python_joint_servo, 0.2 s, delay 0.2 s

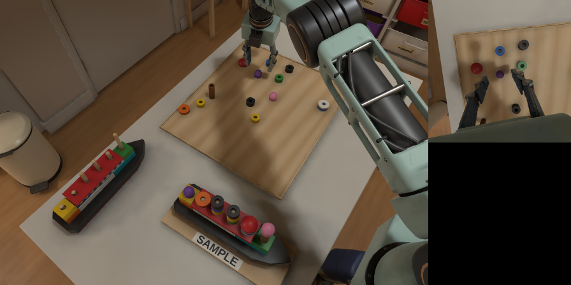R joints 28 73 -22 46 16 55 35, 586 -459 73, 4 -19 -98, -98 -22 0, 64. Torso joints 386. Base. Camera 218 230 767, 35 -42 -83, -79 -61 -2
arm.servo_j([0.496, 1.282, -0.380, 0.798, 0.276, 0.954, 0.620])
arm.gripper.move(0.064)
torso.move(0.386)
base.move(0.000, 0.000, 0.000)

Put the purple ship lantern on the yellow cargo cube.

arm.servo_j([0.498, 1.310, -0.377, 0.787, 0.278, 0.936, 0.623])
arm.gripper.move(0.042)
